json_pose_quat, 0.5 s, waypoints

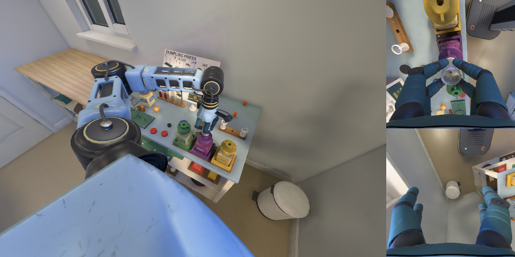R 342 -336 413, 0 0 -100, 0 100 0, 112, tips 19 -66 131, 19 66 131, -19 66 131, -19 -66 131. L 373 272 199, 0 0 -100, -99 -17 0, 5, tips 19 11 129, 19 -11 129, -19 -10 129, -19 12 129. Base. Head 48 52. Camera 101 55 634, 41 46 -79, 74 -67 0
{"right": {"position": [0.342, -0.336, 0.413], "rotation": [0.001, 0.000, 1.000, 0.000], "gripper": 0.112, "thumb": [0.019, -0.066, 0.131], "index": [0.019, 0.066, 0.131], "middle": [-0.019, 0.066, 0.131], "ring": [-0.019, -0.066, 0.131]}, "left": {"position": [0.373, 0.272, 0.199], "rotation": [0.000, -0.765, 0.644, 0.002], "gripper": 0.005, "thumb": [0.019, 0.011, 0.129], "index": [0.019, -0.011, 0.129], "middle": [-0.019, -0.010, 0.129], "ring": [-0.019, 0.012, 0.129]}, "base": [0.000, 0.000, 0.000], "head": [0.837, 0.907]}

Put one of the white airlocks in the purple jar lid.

{"left": {"position": [0.373, 0.272, 0.186], "rotation": [-0.002, -0.765, 0.644, 0.002], "gripper": 0.000, "thumb": [0.019, -0.001, 0.123], "index": [0.019, 0.010, 0.118], "middle": [-0.019, 0.010, 0.118], "ring": [-0.019, -0.010, 0.118]}}
